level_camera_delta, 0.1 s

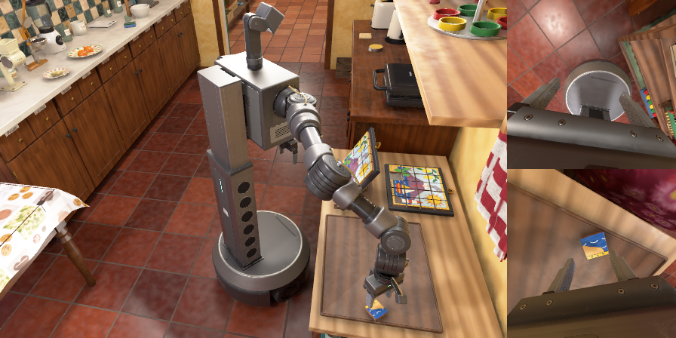R 321 1042 614, 0 100 1, -90 0 -43, 63. L 106 1183 1566, 0 100 0, 55 0 -84, 110. Base. Camera 1826, -5 63 78, 100 7 0

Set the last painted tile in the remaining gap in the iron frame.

R496510489499494500501 L500500500 B500500500
